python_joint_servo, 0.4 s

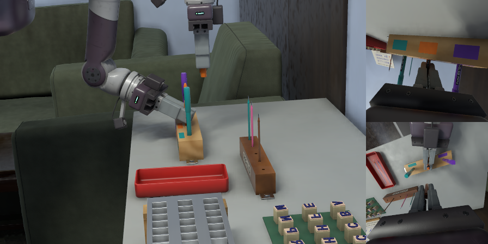R joints -17 43 26 79 0 31 33, 483 -63 189, 0 0 -100, 28 96 0, 11. L joints -31 67 55 69 0 -75 0, 448 -41 68, 78 -46 -43, 51 86 0, 9. Torso joints 824. Base. Camera 165 -1286 466, 20 93 -31, 97 -23 -6
right.servo_j([-0.291, 0.752, 0.461, 1.385, -0.002, 0.541, 0.578])
right.gripper.move(0.011)
left.servo_j([-0.538, 1.170, 0.952, 1.203, 0.007, -1.314, 0.004])
left.gripper.move(0.009)
torso.move(0.824)
base.move(0.000, 0.000, 0.000)

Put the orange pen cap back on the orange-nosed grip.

right.servo_j([-0.357, 0.681, 0.503, 1.471, -0.001, 0.483, 0.364])
right.gripper.move(0.000)
left.servo_j([-0.538, 1.170, 0.951, 1.204, 0.007, -1.313, 0.004])
left.gripper.move(0.000)
